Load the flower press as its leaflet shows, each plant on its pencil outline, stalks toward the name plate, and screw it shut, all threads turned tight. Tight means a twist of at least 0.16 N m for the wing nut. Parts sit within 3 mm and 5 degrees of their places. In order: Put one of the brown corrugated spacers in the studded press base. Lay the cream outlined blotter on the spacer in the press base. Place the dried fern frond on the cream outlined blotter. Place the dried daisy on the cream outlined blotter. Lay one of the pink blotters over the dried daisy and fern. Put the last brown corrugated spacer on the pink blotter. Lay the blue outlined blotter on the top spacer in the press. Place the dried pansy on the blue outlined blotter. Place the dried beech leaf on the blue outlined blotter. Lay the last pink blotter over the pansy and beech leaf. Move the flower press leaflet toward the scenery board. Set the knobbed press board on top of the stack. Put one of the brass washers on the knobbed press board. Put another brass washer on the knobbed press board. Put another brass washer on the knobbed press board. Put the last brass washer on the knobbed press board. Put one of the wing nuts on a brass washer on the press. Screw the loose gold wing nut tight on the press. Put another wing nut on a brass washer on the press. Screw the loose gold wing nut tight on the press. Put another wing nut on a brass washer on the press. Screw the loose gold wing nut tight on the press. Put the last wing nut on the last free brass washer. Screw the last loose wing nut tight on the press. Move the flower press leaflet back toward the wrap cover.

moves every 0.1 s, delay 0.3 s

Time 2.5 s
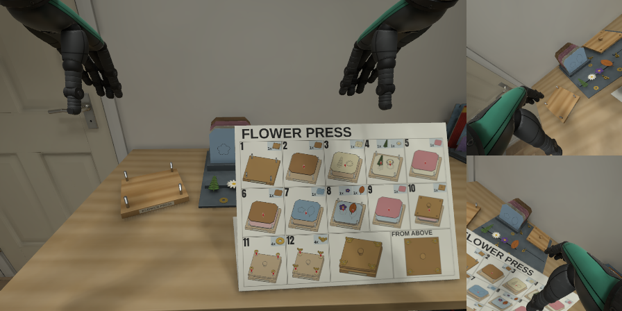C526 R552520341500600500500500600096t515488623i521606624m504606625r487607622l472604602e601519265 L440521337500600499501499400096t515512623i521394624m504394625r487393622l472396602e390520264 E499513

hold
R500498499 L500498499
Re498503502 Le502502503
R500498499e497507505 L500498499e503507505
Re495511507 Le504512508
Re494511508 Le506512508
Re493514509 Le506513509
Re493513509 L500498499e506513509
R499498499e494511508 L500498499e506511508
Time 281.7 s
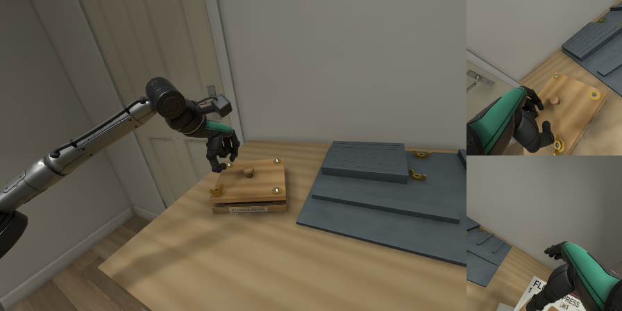C525 R610501233526591533556458571096t515488623i521606624m504606625r487607622l472604602e596533145 L481562362500600500448500414013t517473607i517433608m506457574r490460566l479461559e396537304 E539511

hold
hold
hold
hold
hold
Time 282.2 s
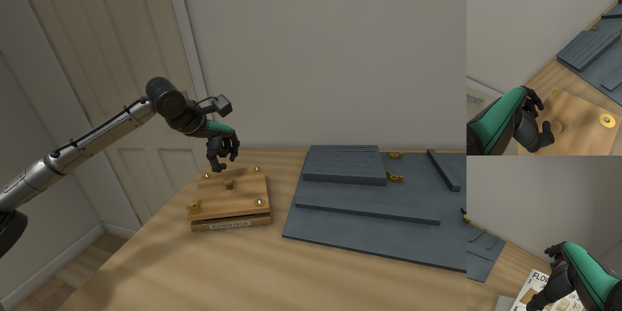C525 R610502233526591533556458571096t515488623i521606624m504606625r487607622l472604602e595533146 L481562362500600500448500414013t517473607i517433608m506457574r490460566l479461559e396538304 E539511

hold
hold
hold
Lt500501502i499498503
Lt501509510i498489512
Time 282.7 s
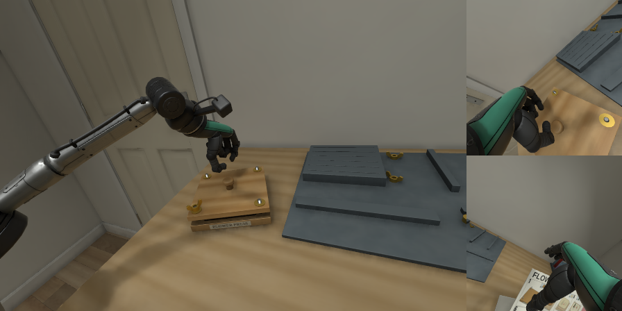C525 R610502233526591533556458571096t515488623i521606624m504606625r487607622l472604602e595533146 L481562362500600500448500414013t517473607i517433608m506457574r490460566l479461559e396537304 E539511

Lt500522517i497474517
Lt500532515i499467512
Lt497531506i500477504
Li501487498
hold
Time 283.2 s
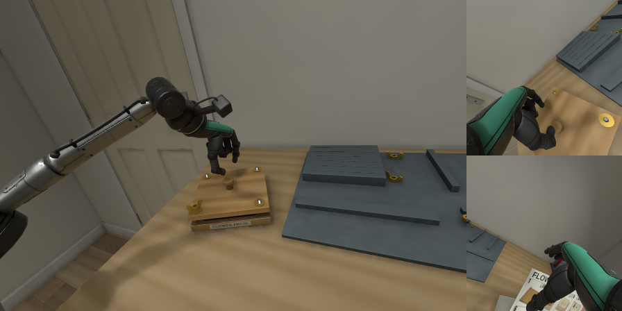C525 R610502233526591533556458571096t515488623i521606624m504606625r487607622l472604602e595533146 L481562362500600500448500414046t518493624i514407625m506456574r490460566l479461559e396537304 E539511

hold
hold
L511496498500499500500t500493502i500508502
L524492497499498499500t500487502i500514502
L540491496499497498500t500484501i500518501
L548493495499497498500t500488500i500513500
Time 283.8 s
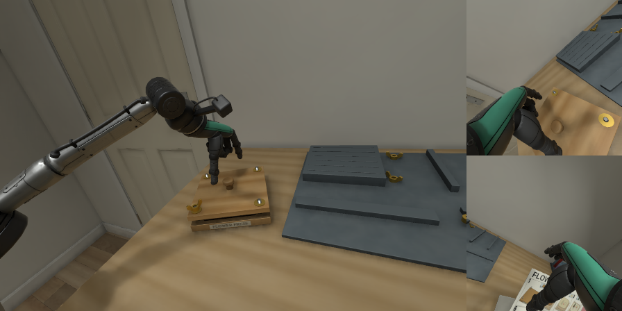C525 R610502233526591533556458571096t515488623i521606624m504606625r487607622l472604602e595533146 L481562362500600500448500414072t515512623i515394623m506456574r490460566l479461559e396537304 E539511

L553496494499497498500t500491499i500512500
L555497493499496497500t500489500i500513501
L555499493499496497500t500486500i500513500e542484517
L555500493500496497500t500488500i500512500e544484515
L555501494500496497500t500490500i500506500e546485512
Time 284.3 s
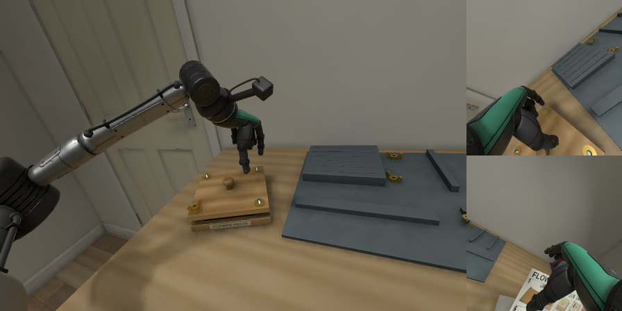C525 R610502233526591533556458571096t515488623i521606624m504606625r487607622l472604602e595533146 L502558360502600498453499412042t515494624i515417625m506456574r490460566l479461559e413530315 E539511

L555502494499496497500t500491500i500505500
L555502494499496497500t500499500i500504499
L555503494499496497500t501487497i502518495m500500498r500500499l500500499
L555504493500496498500t500498500i500502500m499500500r500500501l500501500
L555505493500496498500t501491498i501506499m500500499r499500500l500500499e551495497
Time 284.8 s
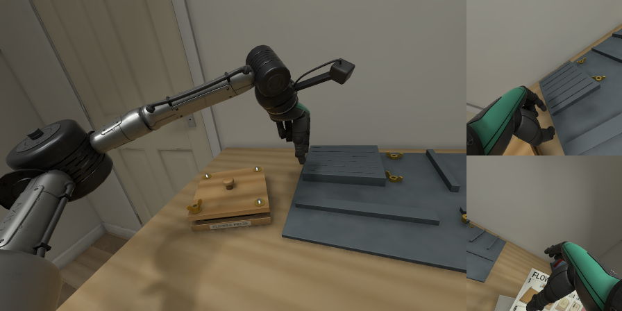C525 R610501233526591533556458571096t515488623i521606624m504606625r487607622l472604602e595533146 L530559357507600497459500409018t515477624i515430626m507456574r490460566l479461559e436523320 E539511

L554506493500497497500t501481494i502514495m500500497r500500498l500500498e551496494
L552508495499497497500t499500500i500499500m500500501r499500500l500500501
L546513495499497497500t499507502i499491502r500500501l500500501
L539518496500497498500i498486504m500500502
L524521498t500506502
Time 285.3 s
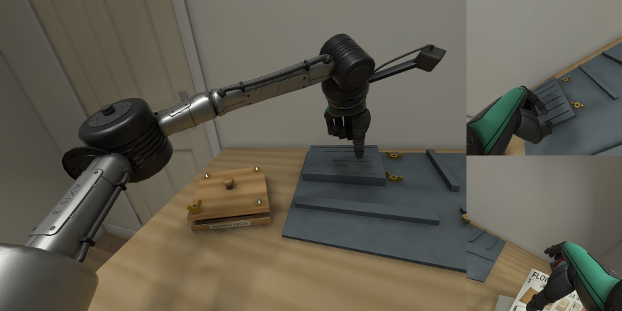C525 R610502233526591533556458571096t515488623i521606624m504606625r487607622l472604602e595533146 L558561353511599496465500406000t516462621i517447621m506456572r490460565l479461558e462522319 E539511

L511520499500499499500
L501513500
hold
L499500500
hold
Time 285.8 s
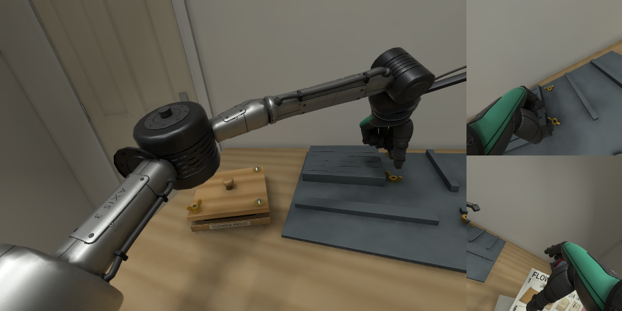C525 R610502233526591533556458571096t515488623i521606624m504606625r487607622l472604602e595533146 L572571352513599495468499405013t515473625i515434625m506456574r490460566l478461559e473527316 E539511

hold
L500508502501501500500
L500516504501503500500
L500521503
L501518502e500505501
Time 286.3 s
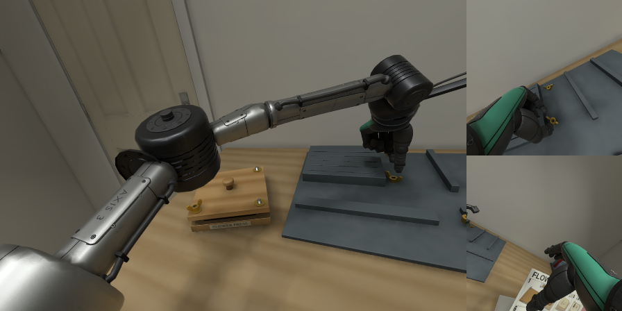C525 R610502233526591533556458571096t515488623i521606624m504606625r487607622l472604602e595533146 L572572352513599496468500405013t515473625i515434625m506456574r490460566l478461559e473527316 E539511

L501515500
L500511499
L499507499
hold
hold
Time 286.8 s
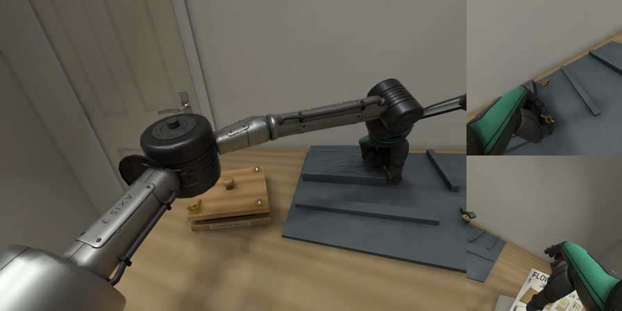C525 R610502233526591533556458571096t515488623i521606624m504606625r487607622l472604602e595533146 L572580353513599496466501406013t515473625i515434625m506456574r490460566l478461559e472530317 E539511

hold
Lt499495500i500504500
hold
Li500504500
Lt500494499i501505500
Lt500493499
Li500505500
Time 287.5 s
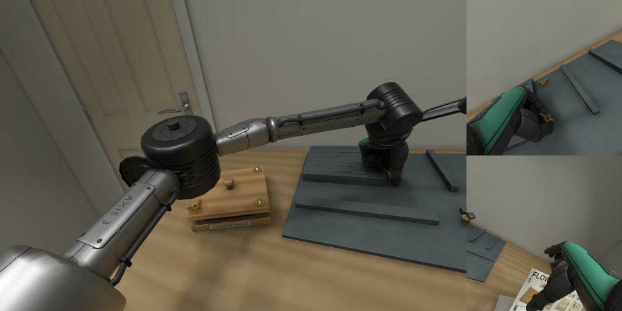C525 R610502233526591533556458571096t515488623i521606624m504606625r487607622l472604602e595533146 L572580353513599496466500406009t515471625i515437625m506457574r490460566l478461559e472531317 E539511

Li500505500
Lt500492499i500501500
Lt500493499i500503499
Lt500489497i501507497m500500497r500500497l501500498
L500501502
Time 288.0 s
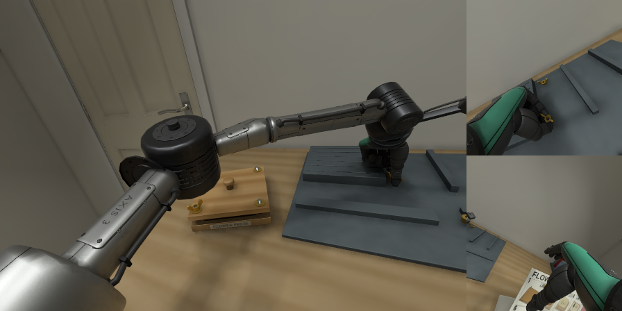C525 R610502233526591533556458571096t515488623i521606624m504606625r487607622l472604602e595533146 L572580353513599496466500406006t515470625i516442626m506457574r490460566l478461559e473531317 E539511

L500497502t500488497i501508498m500500497r500500497l501500497
L500491502i501507498m500500497r500500497
L499482501t501491498i501507498m500500497l500500498
L498478500t501494498i501506498m500500497r500500497l500500498
L498478500r500499498l500499498
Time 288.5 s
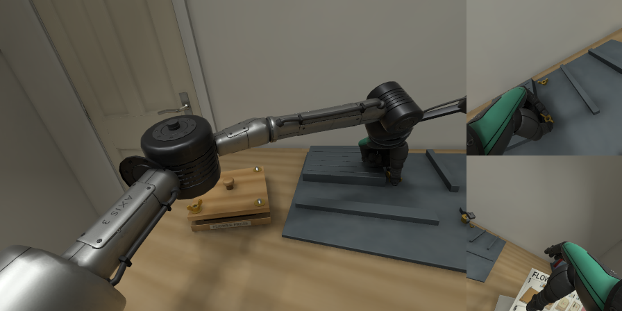C525 R610502233526591533556458571096t515488623i521606624m504606625r487607622l472604602e595533146 L572580353513599496466500406004t514468625i516442626m506456571r490460563l479461557e472530317 E539511

L499484500
L500491500l500499500
hold
hold
hold
